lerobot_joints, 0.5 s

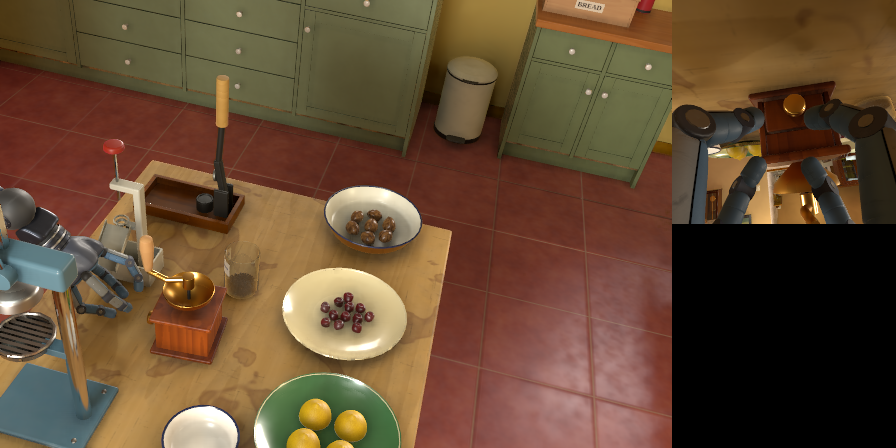R joints 63 -19 98 -30 -36 -42, 262 -215 89, 62 -33 -71, 79 22 58, 50, tips 0 -33 147, 33 0 147, 0 33 146, -33 0 147. Torso joints 677. Base. Camera 174 -1194 1079, 36 69 -63, 92 -37 11
{"j1.pos": 63.4, "j2.pos": -19.1, "j3.pos": 97.7, "j4.pos": -29.9, "j5.pos": -35.9, "j6.pos": -42.5, "grip.pos": 33, "thumb_x.pos": 0.0, "thumb_y.pos": -32.8, "thumb_z.pos": 146.5, "index_x.pos": 33.1, "index_y.pos": -0.1, "index_z.pos": 146.7, "middle_x.pos": -0.5, "middle_y.pos": 33.1, "middle_z.pos": 146.4, "ring_x.pos": -33.3, "ring_y.pos": 0.0, "ring_z.pos": 146.9, "t1.pos": 676.9, "forward.pos": 0.0, "left.pos": 0.0, "turn_left.pos": 0.0}

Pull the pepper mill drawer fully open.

{"j1.pos": 65.0, "j2.pos": -15.2, "j3.pos": 88.1, "j4.pos": -33.4, "j5.pos": -30.6, "j6.pos": -48.2, "grip.pos": 33, "thumb_x.pos": 0.0, "thumb_y.pos": -32.5, "thumb_z.pos": 146.5, "index_x.pos": 33.4, "index_y.pos": -0.1, "index_z.pos": 146.6, "middle_x.pos": -0.4, "middle_y.pos": 33.2, "middle_z.pos": 146.4, "ring_x.pos": -32.6, "ring_y.pos": 0.0, "ring_z.pos": 146.9, "t1.pos": 677.0, "forward.pos": 0.0, "left.pos": 0.0, "turn_left.pos": 0.0}
